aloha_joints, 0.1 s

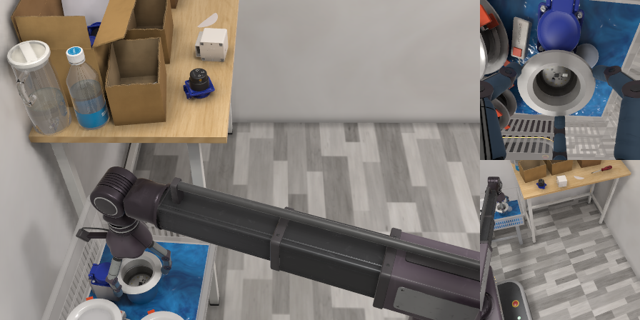R joints -72 154 188 0 -90 101, 297 743 459, 1 0 -100, 87 -49 1, 101, tips 0 -64 147, 48 28 147, -49 28 147. Torso joints 226. Camera -395 455 1507, 69 6 -72, 5 -100 -4
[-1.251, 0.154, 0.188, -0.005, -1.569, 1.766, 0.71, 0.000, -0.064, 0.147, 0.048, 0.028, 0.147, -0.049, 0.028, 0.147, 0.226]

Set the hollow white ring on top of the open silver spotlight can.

[-1.251, 0.154, 0.188, -0.006, -1.569, 1.766, 0.60, 0.000, -0.059, 0.147, 0.040, 0.024, 0.147, -0.041, 0.024, 0.147, 0.223]
